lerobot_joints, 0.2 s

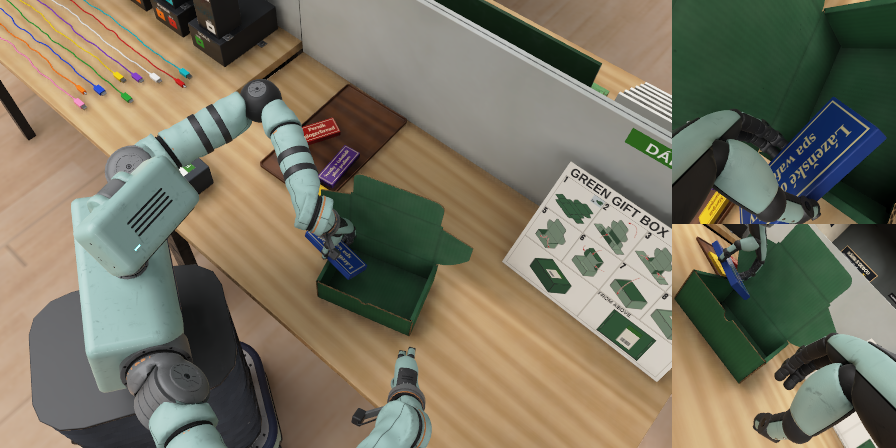R joints 59 95 -50 108 145 -48 -36, 501 -278 164, 12 22 -97, 48 84 26, 36, tips 13 15 104, 17 63 105, 4 64 105. L joints 103 44 -81 111 113 -114 152, 467 48 124, -24 -8 -97, -88 -41 24, 52, tips 12 -7 105, 17 -72 105, 3 -72 105. Torso joints 188. Base. Camera 275 -615 1356, 15 50 -85, 96 -29 -1
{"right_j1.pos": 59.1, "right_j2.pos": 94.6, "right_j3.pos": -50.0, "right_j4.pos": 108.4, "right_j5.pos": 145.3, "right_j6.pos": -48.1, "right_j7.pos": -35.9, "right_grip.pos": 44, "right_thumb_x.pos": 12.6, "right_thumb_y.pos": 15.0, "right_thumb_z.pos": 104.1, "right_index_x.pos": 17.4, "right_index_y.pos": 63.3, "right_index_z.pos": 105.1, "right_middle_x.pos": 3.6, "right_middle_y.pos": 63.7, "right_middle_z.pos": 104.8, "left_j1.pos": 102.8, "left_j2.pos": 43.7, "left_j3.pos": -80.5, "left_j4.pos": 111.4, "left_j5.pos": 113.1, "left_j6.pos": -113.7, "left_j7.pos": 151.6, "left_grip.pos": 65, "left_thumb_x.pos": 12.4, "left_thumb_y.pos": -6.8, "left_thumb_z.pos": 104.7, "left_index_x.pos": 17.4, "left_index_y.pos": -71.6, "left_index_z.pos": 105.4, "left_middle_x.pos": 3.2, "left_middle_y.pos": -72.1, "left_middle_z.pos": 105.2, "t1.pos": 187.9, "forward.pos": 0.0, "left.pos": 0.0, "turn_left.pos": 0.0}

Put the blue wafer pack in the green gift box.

{"right_j1.pos": 59.1, "right_j2.pos": 94.6, "right_j3.pos": -50.0, "right_j4.pos": 108.3, "right_j5.pos": 145.4, "right_j6.pos": -48.1, "right_j7.pos": -36.1, "right_grip.pos": 45, "right_thumb_x.pos": 12.7, "right_thumb_y.pos": 14.1, "right_thumb_z.pos": 104.3, "right_index_x.pos": 17.4, "right_index_y.pos": 63.4, "right_index_z.pos": 105.1, "right_middle_x.pos": 3.5, "right_middle_y.pos": 63.1, "right_middle_z.pos": 104.4, "left_j1.pos": 104.5, "left_j2.pos": 34.4, "left_j3.pos": -82.2, "left_j4.pos": 99.0, "left_j5.pos": 109.6, "left_j6.pos": -115.1, "left_j7.pos": 152.2, "left_grip.pos": 47, "left_thumb_x.pos": 12.4, "left_thumb_y.pos": -18.0, "left_thumb_z.pos": 103.9, "left_index_x.pos": 17.8, "left_index_y.pos": -65.7, "left_index_z.pos": 104.7, "left_middle_x.pos": 3.5, "left_middle_y.pos": -67.2, "left_middle_z.pos": 104.2, "t1.pos": 188.2, "forward.pos": 0.0, "left.pos": 0.0, "turn_left.pos": 0.0}
